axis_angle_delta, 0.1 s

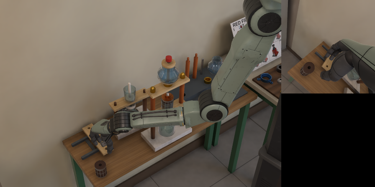R 528 325 146, 1 -1 -100, 100 0 1, 57, tips 19 18 149, 31 94 150, 8 93 150, -13 48 80. Base. Camera -410 994 1509, 53 -51 -68, -71 -71 -2

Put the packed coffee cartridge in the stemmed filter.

position: -1.3 3.3 -3.1; rotation: 1.00 0.03 0.05 0.4; gripper: 5.6; thumb: 0.0 0.0 0.0; index: 0.0 0.0 0.0; middle: 0.0 0.1 0.0; ring: 0.0 0.0 0.0
